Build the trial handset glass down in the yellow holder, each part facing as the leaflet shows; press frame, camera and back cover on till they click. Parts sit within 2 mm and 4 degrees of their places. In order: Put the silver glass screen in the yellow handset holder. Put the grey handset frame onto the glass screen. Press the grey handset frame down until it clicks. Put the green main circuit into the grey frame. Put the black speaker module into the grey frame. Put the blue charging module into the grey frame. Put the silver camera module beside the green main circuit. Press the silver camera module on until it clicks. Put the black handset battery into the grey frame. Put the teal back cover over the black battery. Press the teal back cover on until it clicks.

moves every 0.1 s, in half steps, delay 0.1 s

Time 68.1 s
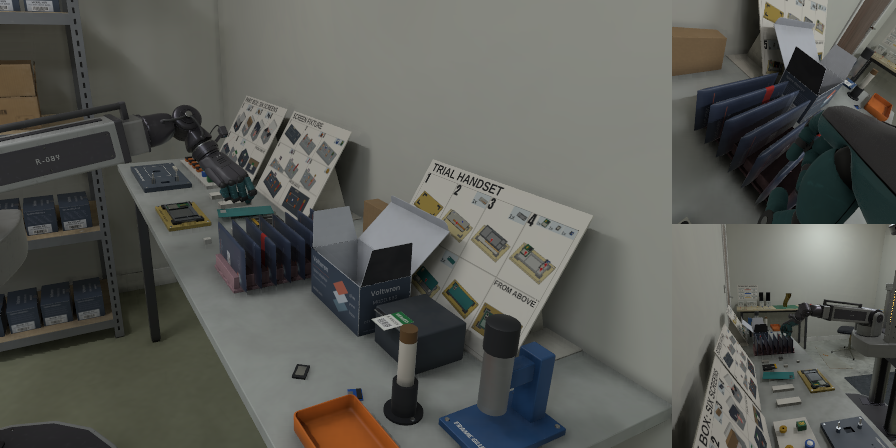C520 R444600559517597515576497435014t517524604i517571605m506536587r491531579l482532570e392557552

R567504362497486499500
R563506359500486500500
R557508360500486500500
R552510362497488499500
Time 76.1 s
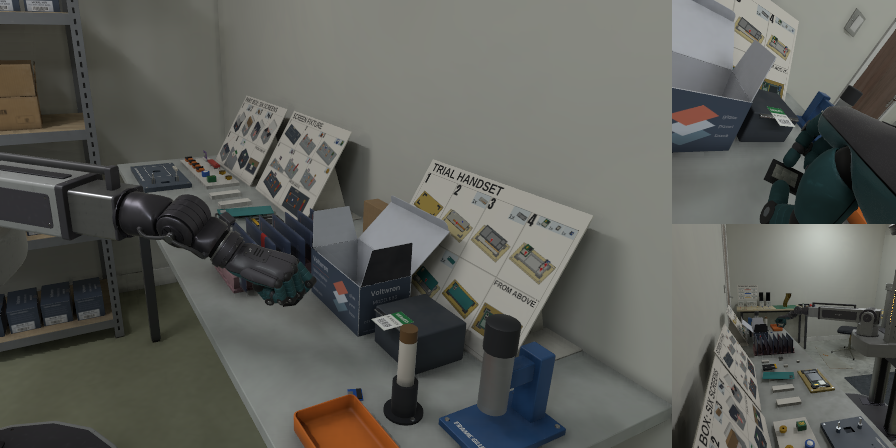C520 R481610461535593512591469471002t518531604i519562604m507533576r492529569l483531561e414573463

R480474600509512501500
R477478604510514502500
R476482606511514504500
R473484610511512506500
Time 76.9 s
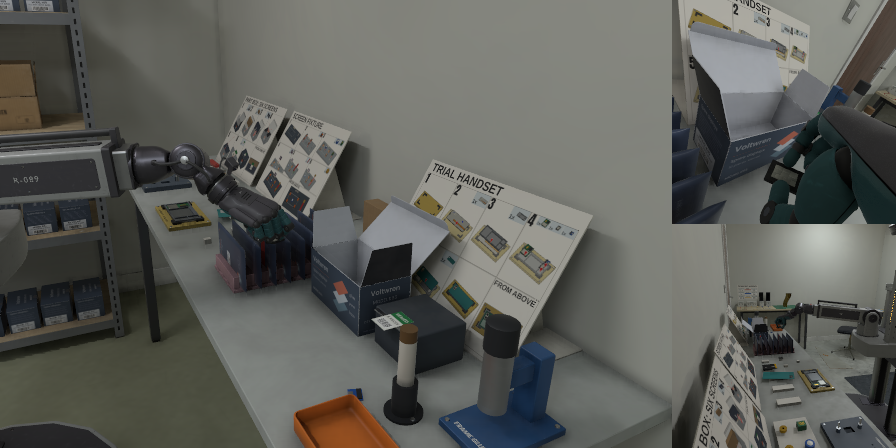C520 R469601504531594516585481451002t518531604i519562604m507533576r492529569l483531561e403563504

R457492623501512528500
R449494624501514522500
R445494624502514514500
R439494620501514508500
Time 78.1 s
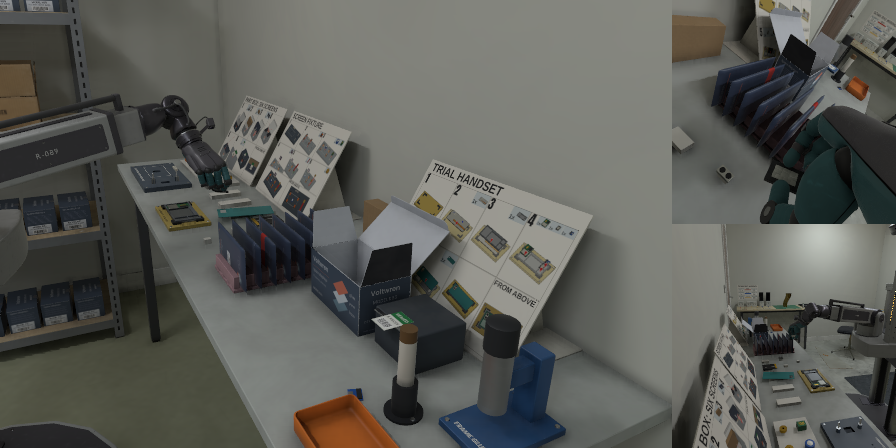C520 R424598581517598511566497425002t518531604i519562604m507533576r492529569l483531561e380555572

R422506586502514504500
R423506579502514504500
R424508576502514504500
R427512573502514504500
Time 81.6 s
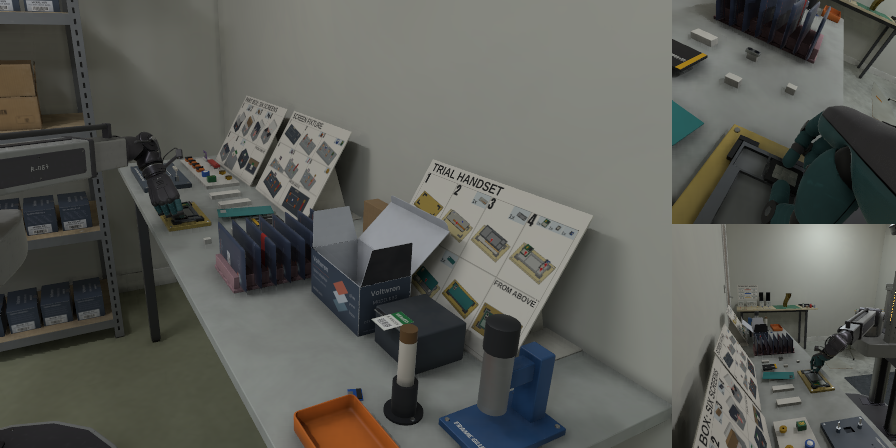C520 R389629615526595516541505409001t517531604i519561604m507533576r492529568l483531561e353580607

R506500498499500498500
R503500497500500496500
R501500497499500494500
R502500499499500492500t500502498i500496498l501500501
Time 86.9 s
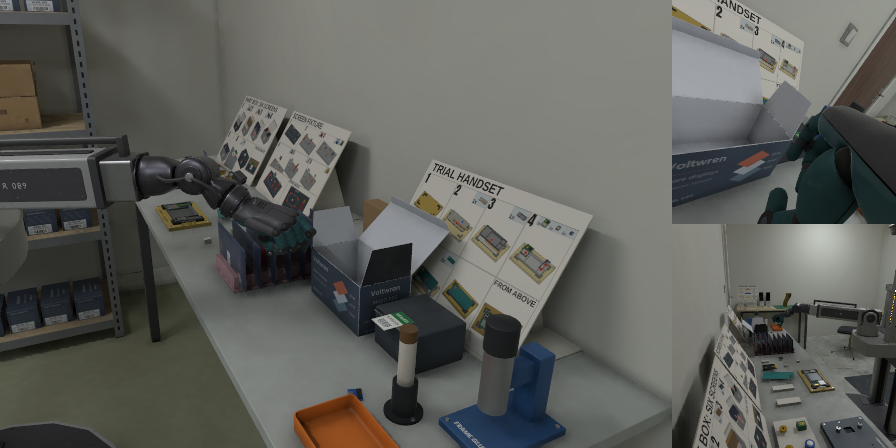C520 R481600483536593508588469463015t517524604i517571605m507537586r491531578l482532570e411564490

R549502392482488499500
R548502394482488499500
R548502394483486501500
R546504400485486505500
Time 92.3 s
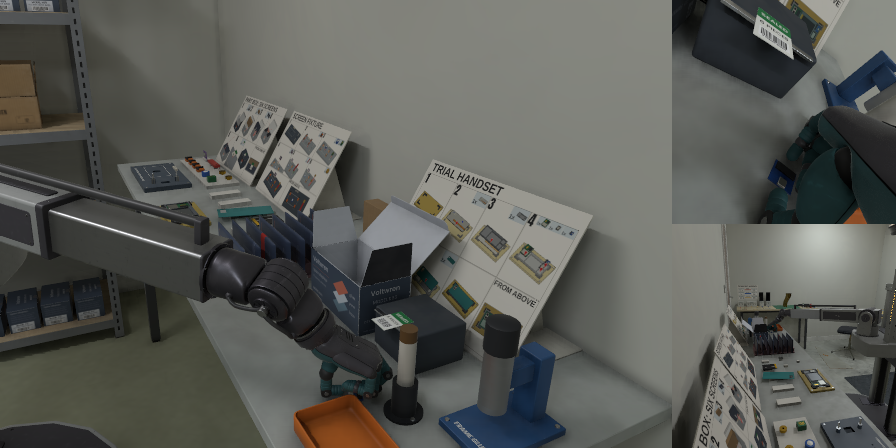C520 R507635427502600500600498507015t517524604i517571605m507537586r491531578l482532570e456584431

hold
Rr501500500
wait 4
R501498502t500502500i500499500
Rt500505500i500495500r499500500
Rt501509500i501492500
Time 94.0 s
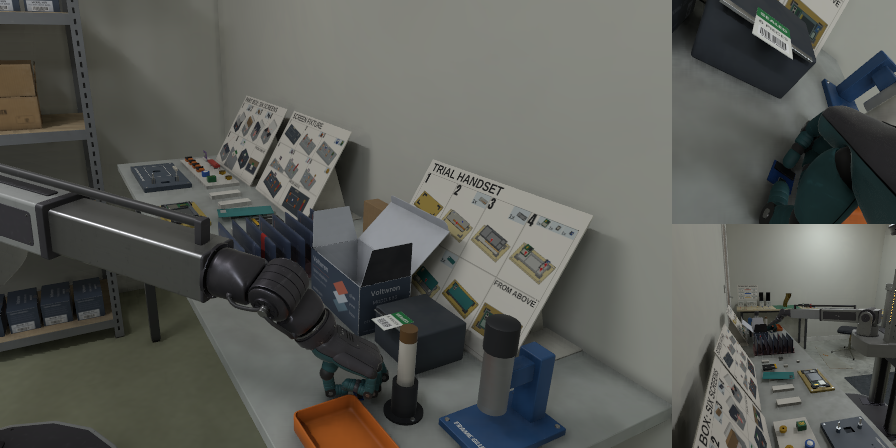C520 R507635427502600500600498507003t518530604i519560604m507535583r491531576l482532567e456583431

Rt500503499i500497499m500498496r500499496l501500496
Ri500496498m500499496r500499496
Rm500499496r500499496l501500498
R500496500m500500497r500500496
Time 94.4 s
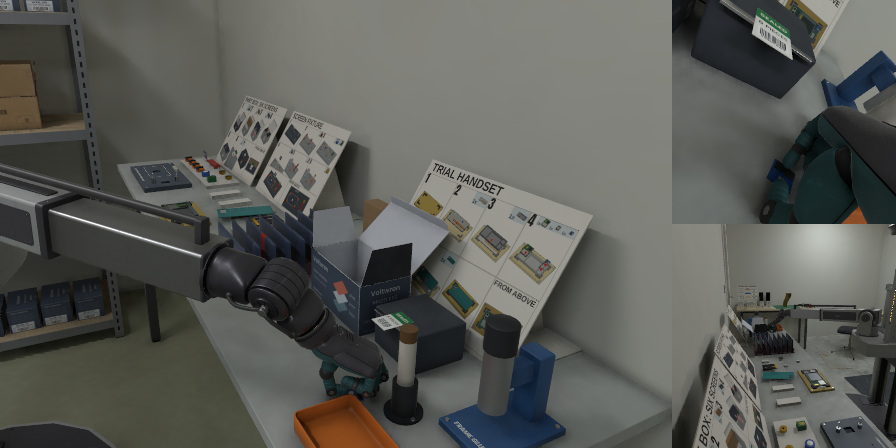C520 R507635427502600500600498507001t518531604i518561604m507533579r491529572l483531563e456583431

R500490500
R499472503
R496452511499496498500
R483438531497490493500
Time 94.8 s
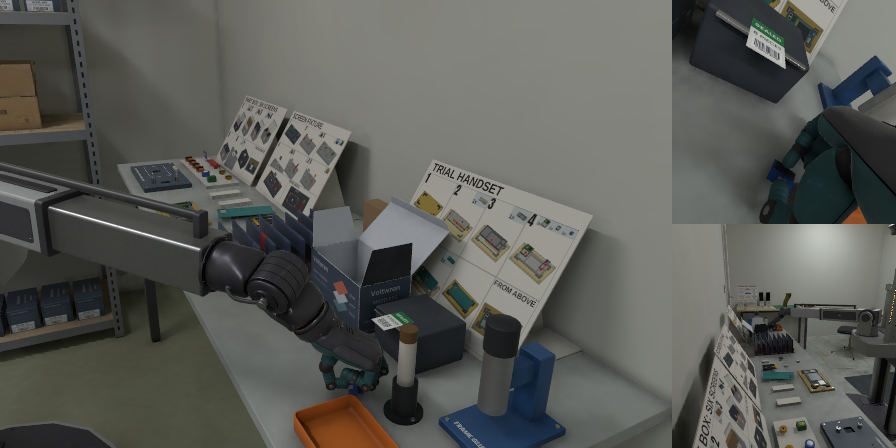C520 R507630428502600500600498507001t518531604i518561604m507533576r492529570l483531561e455581431

R467434555494484481500
R453442577488478462500
R443454590480472443500
R438466594477472436500
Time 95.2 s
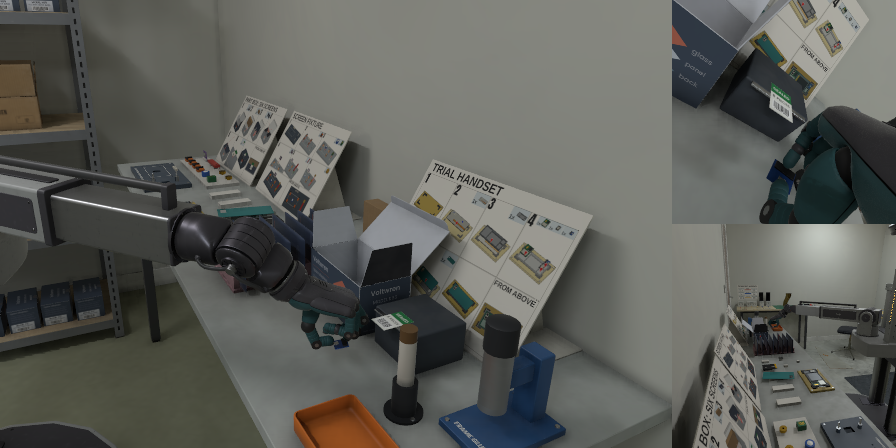C520 R500617441523597494595479522001t518531604i518561604m507533576r492529570l483531561e443573440

R436476595476474440500
R439480592481474456500
R443484590487474475500
R445486595492474491500
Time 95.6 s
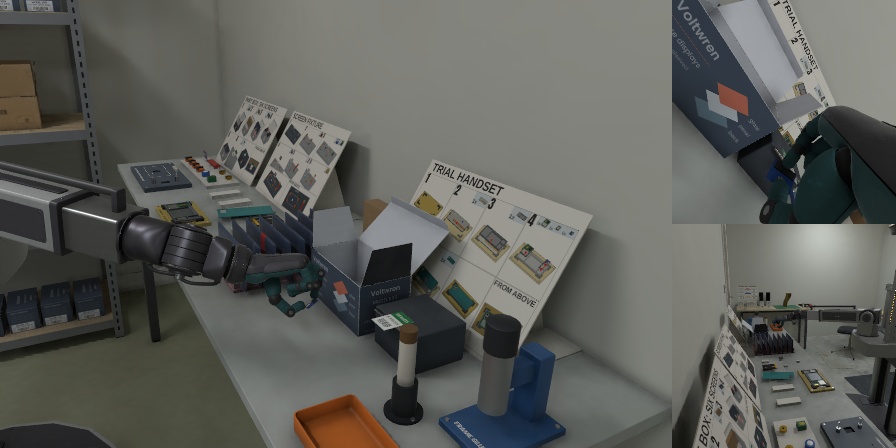C520 R488611460559580489575451544001t518531604i518561604m507533576r492529570l483531561e417581457

R447488595491474499500t498501499m500500499r500500497
R447488595493472503500
R446490597494472507500
R450490596495472513500
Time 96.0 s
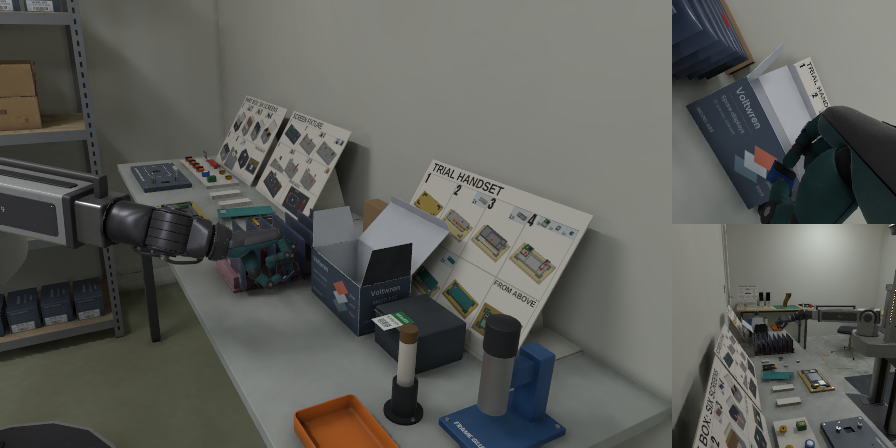C520 R476608481561579495564454561001t517531605i518561604m507533575r492529569l483531561e406578468

R452490595494472522500
R452492597496470541500
R455494598497470558500
R456494595495472565500
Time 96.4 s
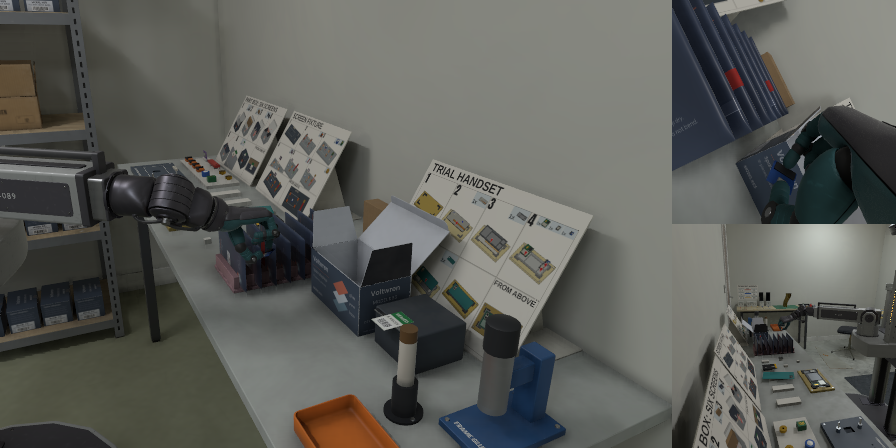C520 R464606502543590502558470575001t517531605i519561604m507533575r492529569l483531561e403570480

R456494595493472564500
R454494596494472551500
R452494597496470532500
R448496597498470516500
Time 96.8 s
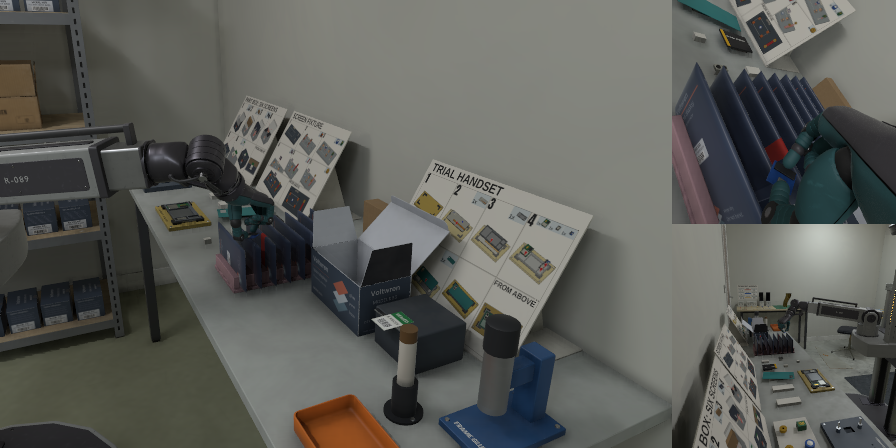C520 R453605523505600501549496587001t517531605i519560604m507533575r492529569l483531561e414559493

R446496597501470506500
R444496598501470502500
R446496597501472502500
R446498597501470502500
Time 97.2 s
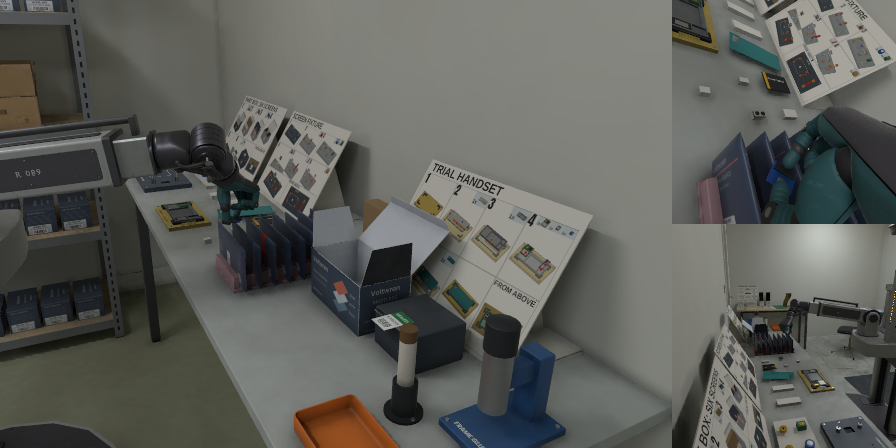C520 R440604543501600501529499596001t517531605i519561604m507533575r492529569l483531561e411558509

R446500597503470501500
R448498597503472503500
R446498597502470504500
R446500597501470502500
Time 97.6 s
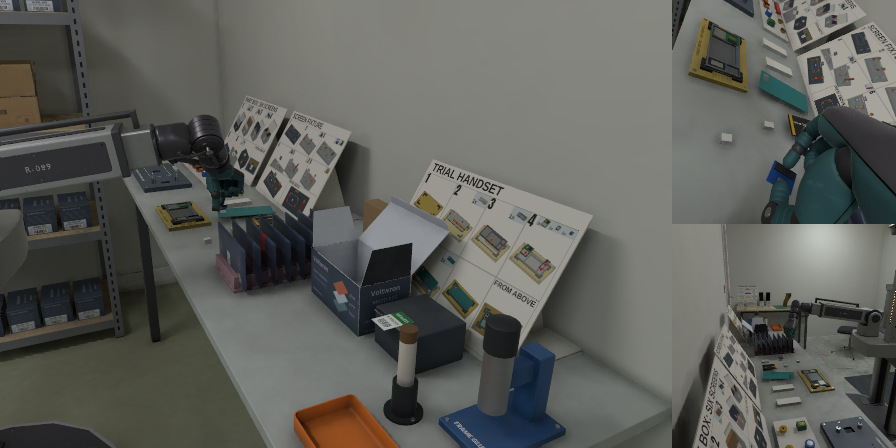C520 R428603564500600501508499600001t517531605i519561604m507533575r492529569l483531561e407557526

R446500597503472501500
R448502597503472501500
R448502597501470502500
R446502597501470502500
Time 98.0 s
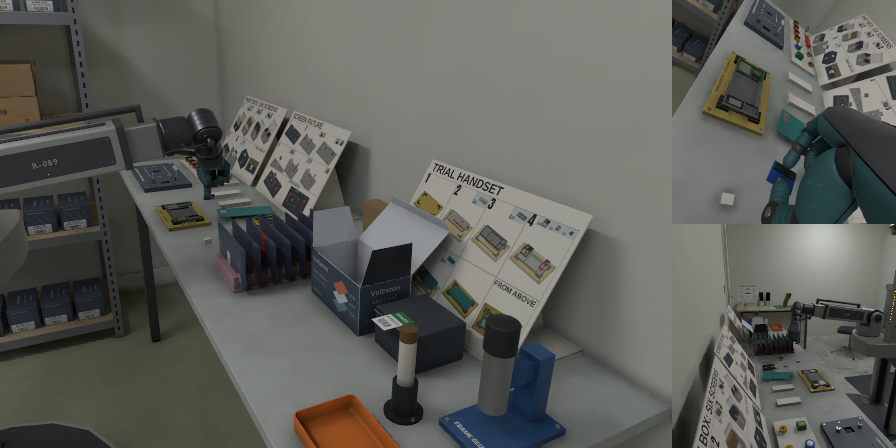C520 R416604585500600501486499599001t517531605i519561604m507533575r492529569l483531561e402557543

R448502597503472501500
R448504597503472501500
R448508597501472502500
R452522586501476502500
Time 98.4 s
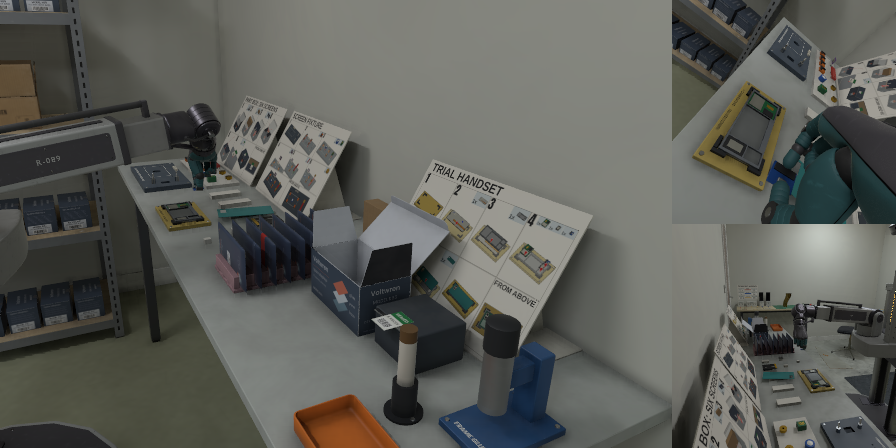C520 R404604606500600501465499594001t517531605i519561604m507533575r492529569l483531561e399557563

R459538572503480501500
R477566543503488501500
R494586516503494501500
R501582502
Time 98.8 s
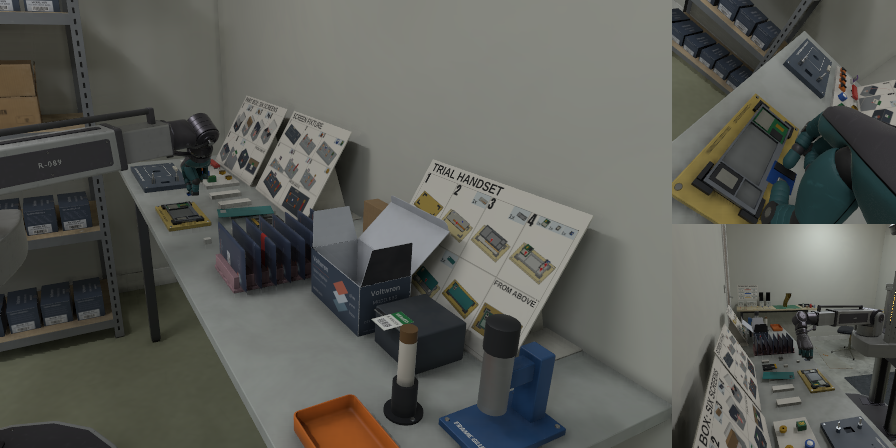C520 R397615619499600501454499589001t517531605i519561604m507533575r492529569l483531561e395564577

R502562499
R501538497500500500500
R503518497
hold
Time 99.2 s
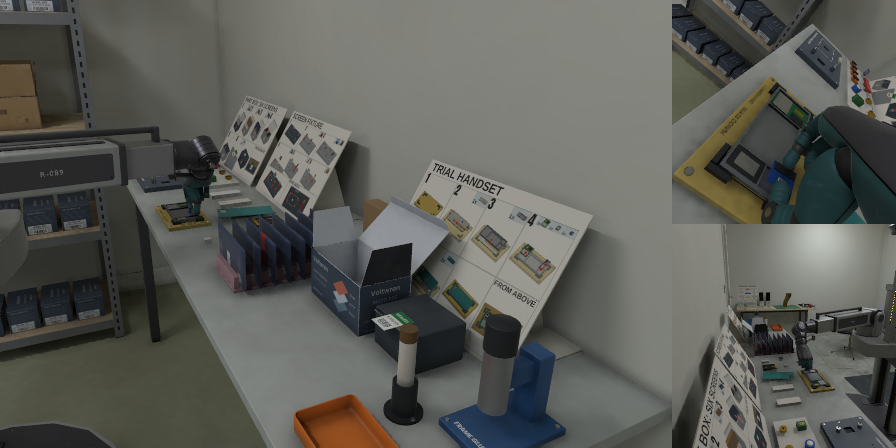C520 R397627619499600501453498588001t517531605i519561604m507533575r492529569l483531561e396576578

R502500499
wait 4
R503498497
R502498495
hold
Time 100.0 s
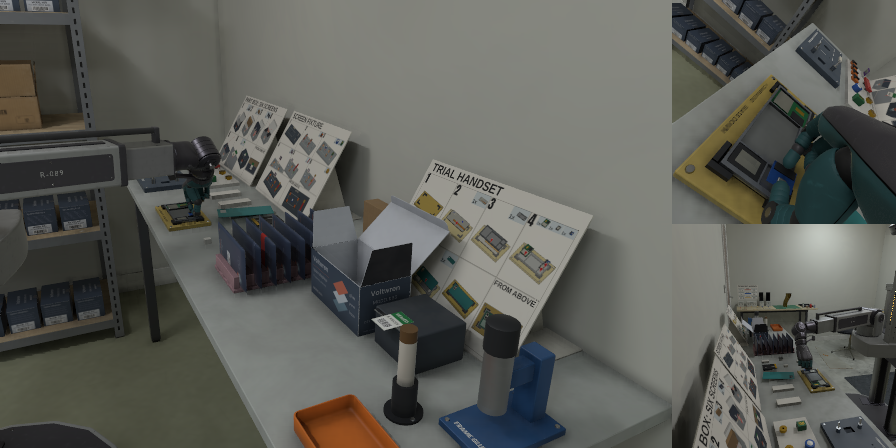C520 R397627619499600501453499588001t517531605i519561604m507533575r492529569l483531561e396576578

hold
hold
R504502498492500508500
R504504498483500516500
R504506498479500518500
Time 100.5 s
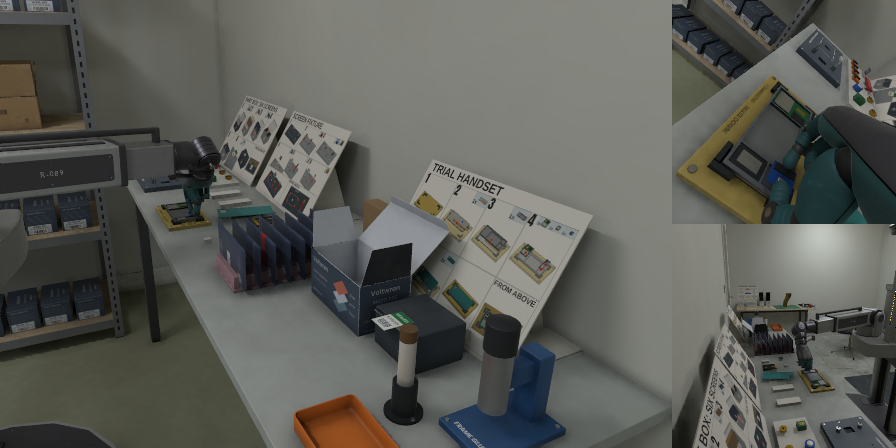C520 R397627618497600499453499588001t517531605i519561604m507533575r492529569l483531561e397576578

R504504498484500513500
R504504498t500502498
R501506497499500503500
R501506497
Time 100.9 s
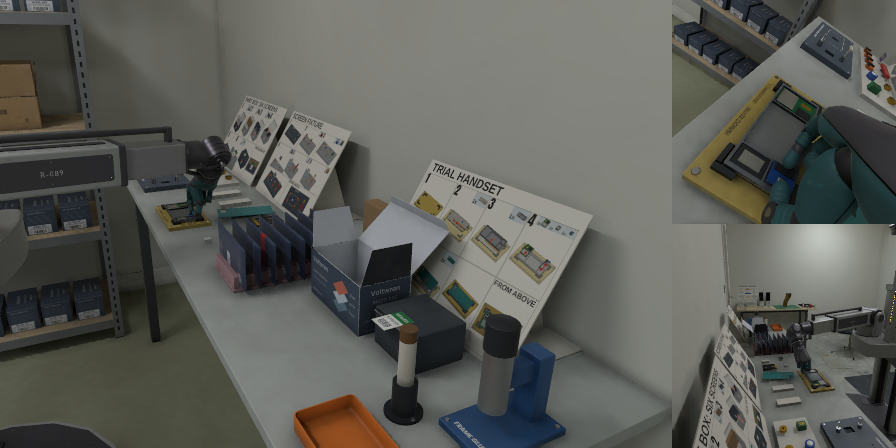C520 R397628618488599488453505588001t517531605i519561604m507533575r492529569l483531561e402577583

R502504499
R503502501
R503500503
R503498503
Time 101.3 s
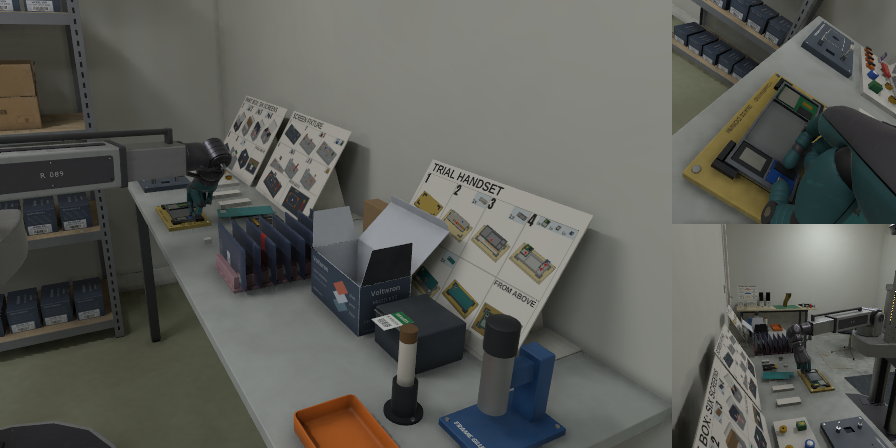C520 R397629618488599488453504588001t517531605i518561604m507533575r492529569l483531561e402578583

R503500501502500499500
R502500499507500497500
R502500499511500495500
R501500497511500495500
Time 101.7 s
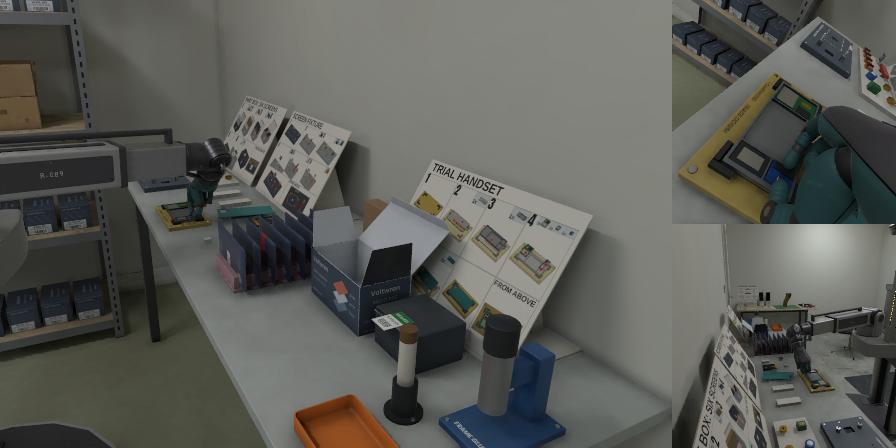C520 R397629619489599491453503588001t518531605i519561604m507533575r492529569l483531561e401578583

R501502497511500495500i500497499r500500499
Rt500501500i500499500l500500501
Rt500499500i500501500r500500499l500500499
Rr500500499l501500500
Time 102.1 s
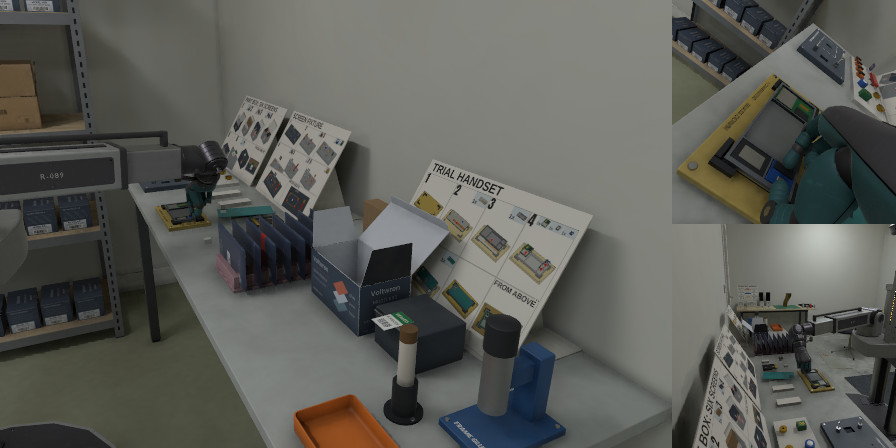C520 R397630619492600498453498588001t518531605i518561605m507533575r492529569l483531561e400579579

Rt500498500r499500500l501500500
Rt500497500i499505501m500501503r500501503l500500504
Rt500495500i499507501m500502507r500501506l500501506
Rt499497499m500502507r500501507l500501505
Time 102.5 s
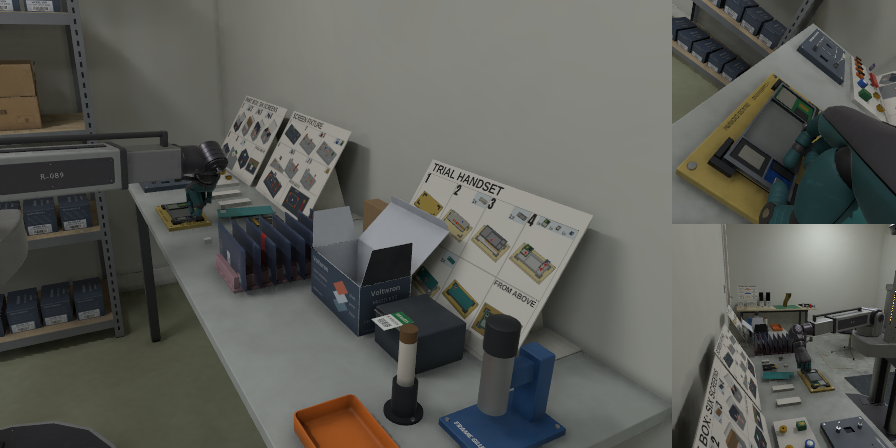C520 R397630619492600498453498588004t518529605i518562605m507533576r492529570l483531561e400579580

Rt499500499m499502507l500501504
Rm499501505r500501503
Rt500501500m500501503l500501504
R501498497m500501502l500501504
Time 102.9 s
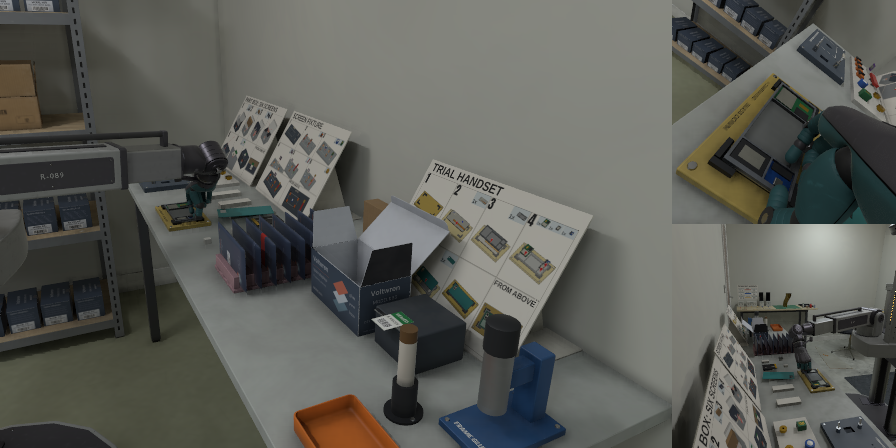C520 R397630619492600498453498588010t517527604i518568606m506536585r492531577l482532567e400579580

R501496497
R501494497
R502494499
Rl500500501
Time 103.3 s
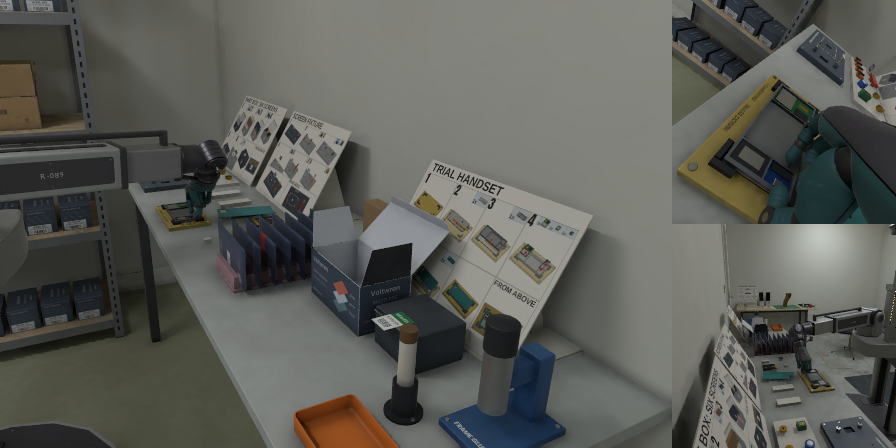C520 R397629619492600498453498588010t517527604i518568606m506536586r492531578l482532570e400578579

hold
hold
R501496497
R501492497
R505482496500504500500
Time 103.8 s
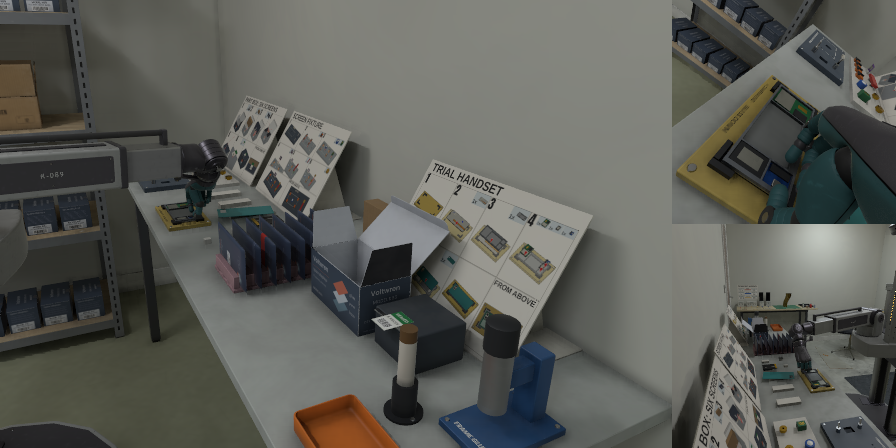C520 R397628619492600497453498588010t517527604i518568606m506536586r492531578l482532570e400578579

R509470492500508500500t500498500i500501500
R525468478500518500500t499495501i499505500
R541472465500530500500
R553480455501542502500t500497500
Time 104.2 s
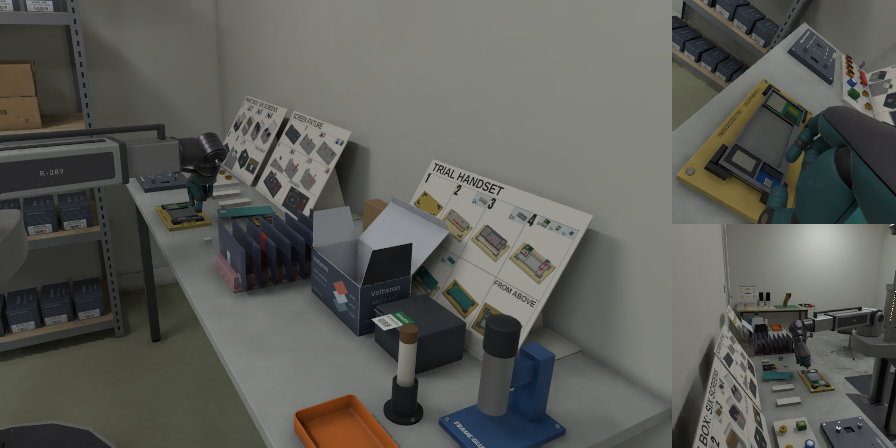C520 R400623617492600498460499591013t517525604i517570606m506536586r492531578l482532570e400573576

R557484451500550500500
R558490449500554500500
R560494448500556500500
R558498449500554500500
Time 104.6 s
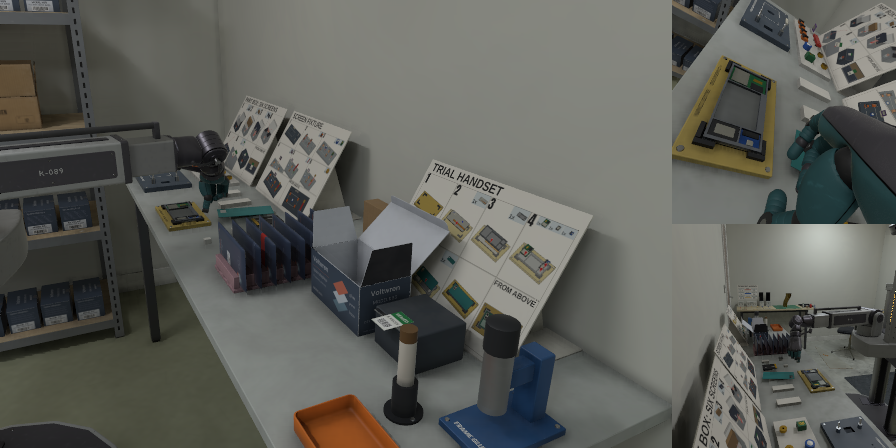C520 R411620607491600501494498600018t517522604i517573606m506537586r492531578l482532570e401571563

R558500449499554498500
R558500449499556498500
R558502449499556498500
R558506449499556498500
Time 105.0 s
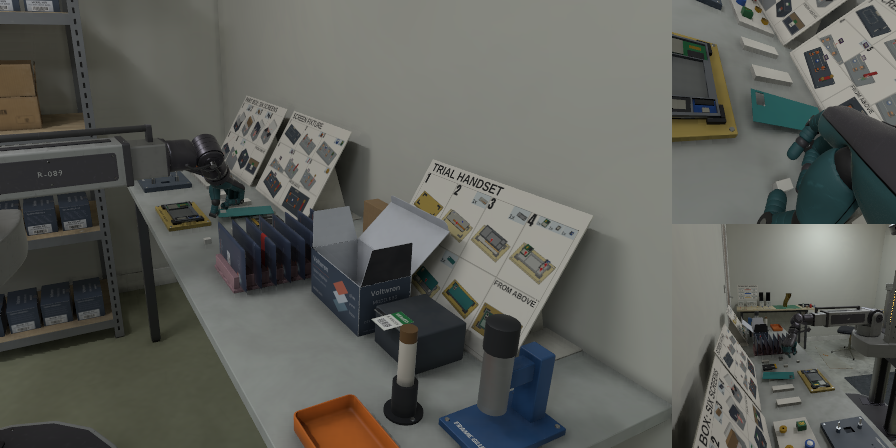C520 R424619596491600505534498594018t517522604i517573606m506537586r492531578l482532570e401570553

R557510449499554498500
R554514453499554498500
R551518456499554498500
R538522466499548498500
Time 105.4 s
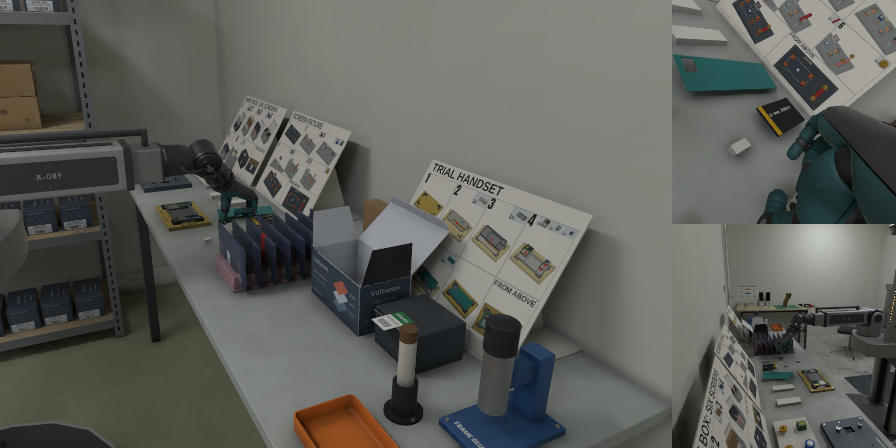C520 R434621587494600508564498576018t517522604i517573606m506537586r492531578l482532570e401572547

R524524479499538498500
R510520489497524499500
R505512496497512499500
hold
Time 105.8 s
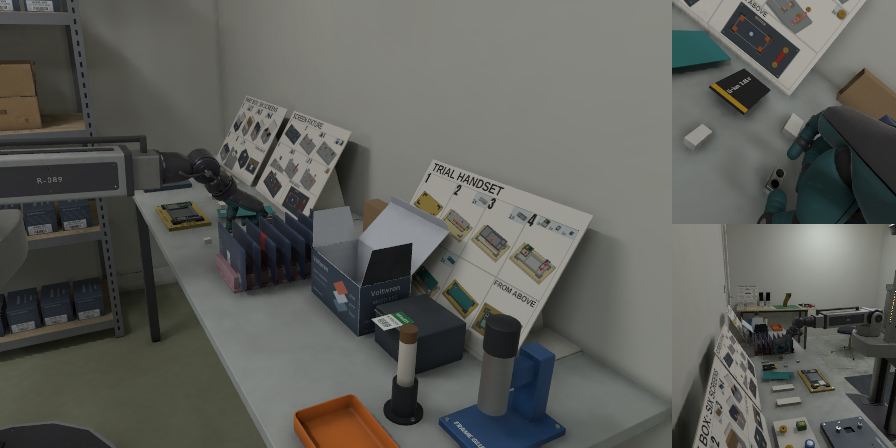C520 R441626581497600509586498551018t517522604i517573606m506537586r492531578l482532570e399576546

hold
R500500500500500500500
hold
hold
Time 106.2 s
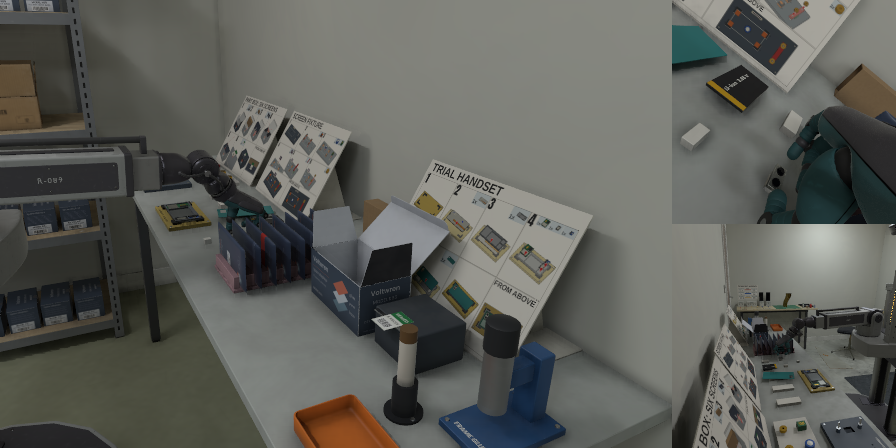C520 R441626581497600509587498549018t517522604i517573606m506537586r492531578l482532570e399576547

R504504500
R507506501500502500500
R507510501
R507512501501502502500
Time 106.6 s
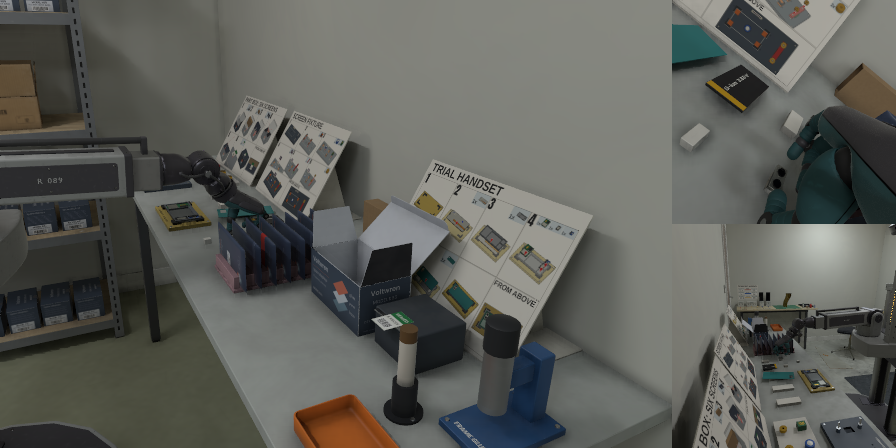C520 R442627582497600508587498549018t517522604i517573606m506537586r492531578l482532570e399577547

R505514502501502502500
R502512499
R501510497
R502506499
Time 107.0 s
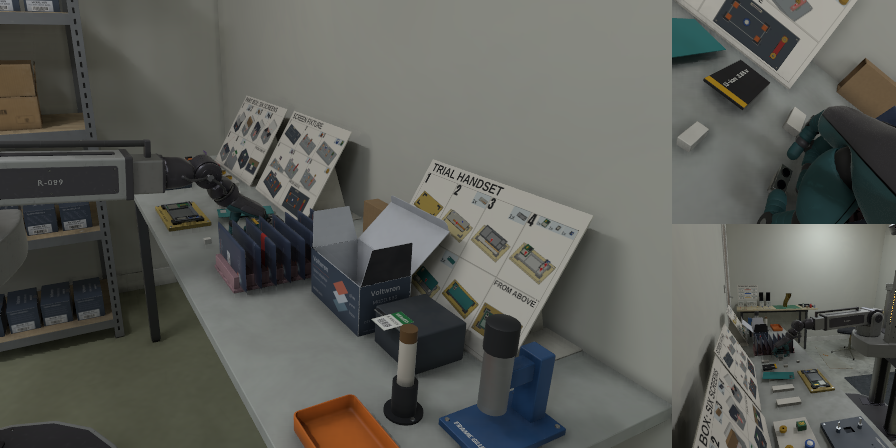C520 R443630582497600509588499548018t517522604i517573606m506537586r492531578l482532570e400579548

R502504499
hold
Rt500502500i501498500
Rt500505500i501494500
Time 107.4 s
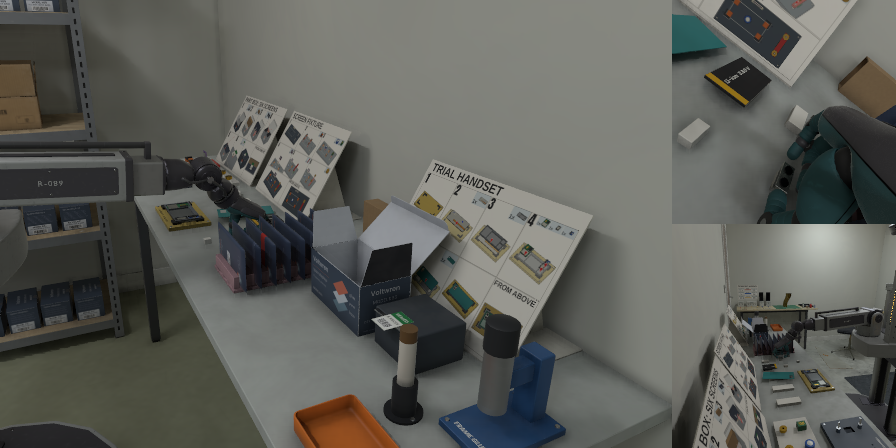C520 R443631582497600509588499548018t517522604i517573606m506537586r492531578l482532570e400580548

Rt500508500i501491499
Rt500510500i501490499
Rt500509500i500495499
Rt500501500
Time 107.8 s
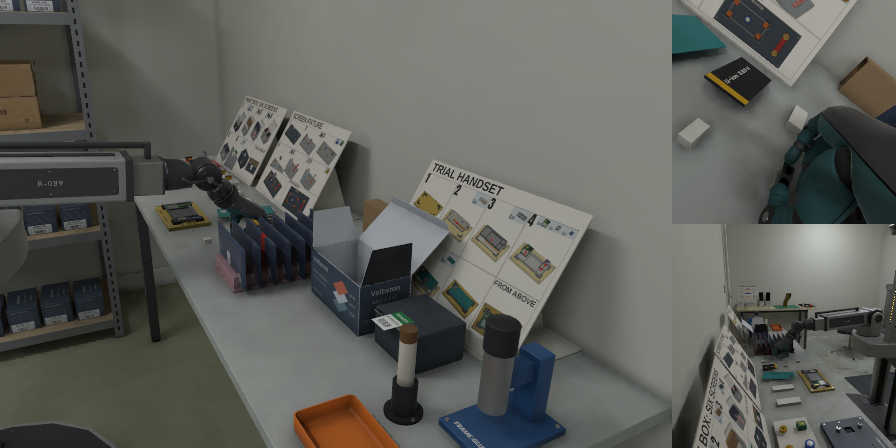C520 R443631582497600509588499548007t517529605i518565605m506537586r492531578l482532570e400580548

Rt500497498i500497498m500499499r500500498l500500499
Rt500497497i501495497m500498496r500499496l501499497
Rt500501498i501494498l501499496
Rt501503499i501496499m500498496r500499496l502499496
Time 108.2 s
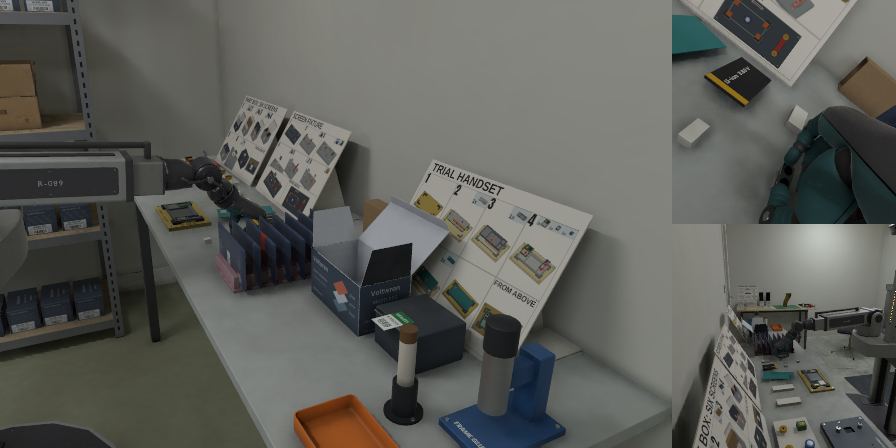C520 R443631582497600509588499548008t517527604i518564604m506536585r492531577l482532569e400580548

Rm500498496r500499496l501499496
Rt500502499m500499496r500499496l501500497
Rm500499496r500499496l501500497
Rm500500497r500499496
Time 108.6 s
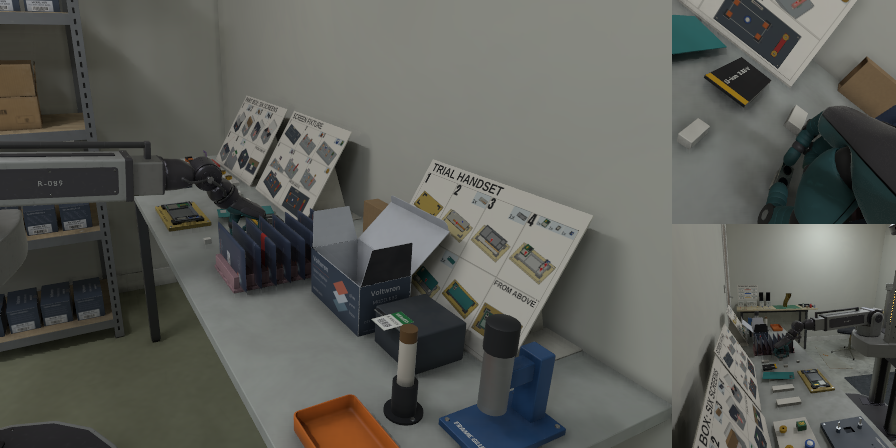C520 R443631582497600509588499548006t518528604i518564605m506533580r492530572l483531564e400580548

R502496499m500500497
R500490500
R492478508
R481470521
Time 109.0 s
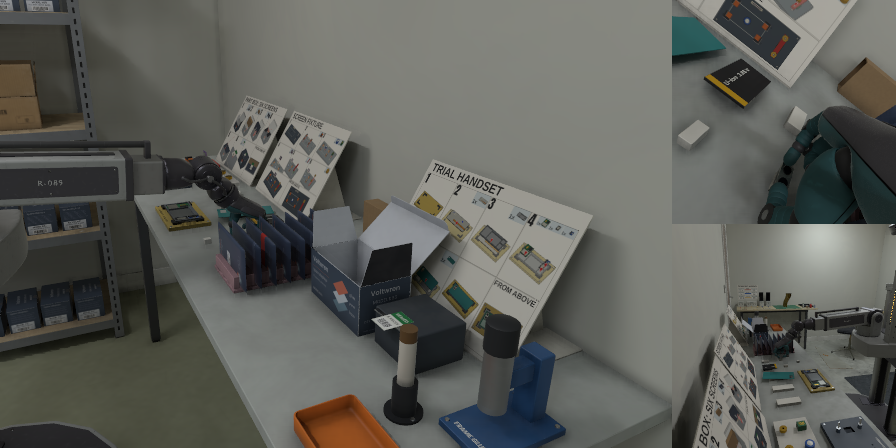C520 R443630582497600509588499548006t518528604i518564605m506533576r492529569l483531562e400579548

R461470541
R443476559502500499500
R432484571502502499500
R429488577
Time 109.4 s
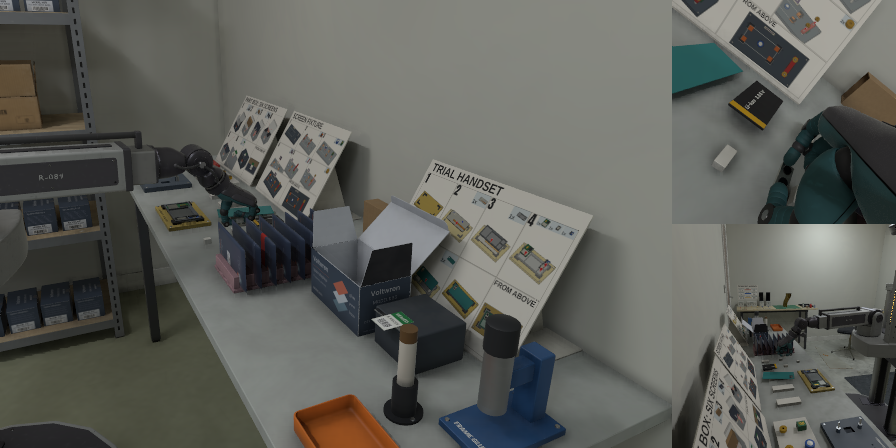C520 R434624591497600509588498548006t518528604i518564605m506533576r492529569l483531562e393574555

R429492577503500501500
R427494577
R426496580503500501500
R427498577504502500500
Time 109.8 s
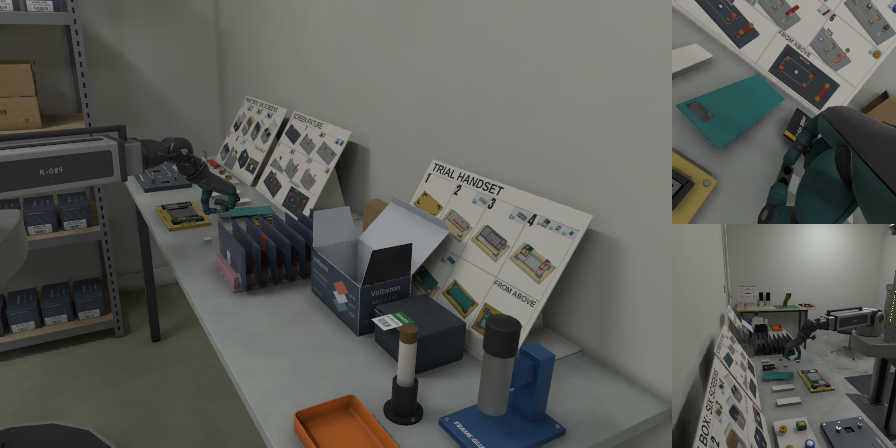C520 R418622608498599510588497547006t518528604i518564605m506533576r492529569l483531562e379573568

R427498577
R427500577
R427502579503500501500
R427504579
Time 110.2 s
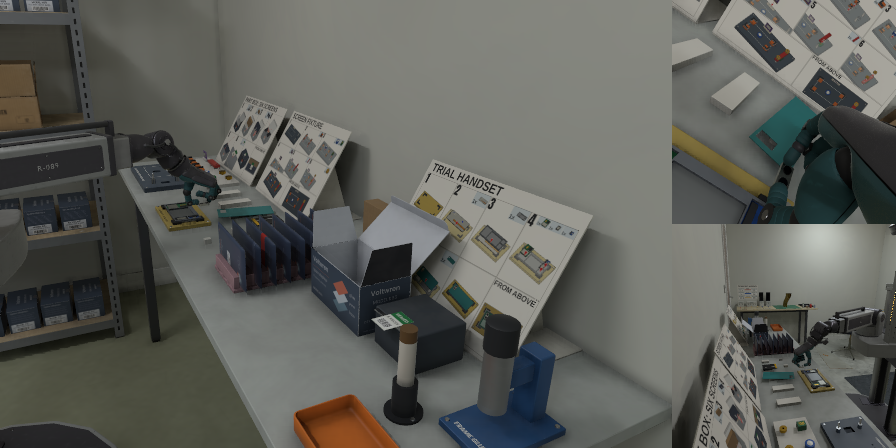C520 R402622625498599511589496546006t518528604i518564605m506533576r492529569l483531562e366573581

R430506576503500501500
R436508569503500501500
R448514555503502501500
R464516537
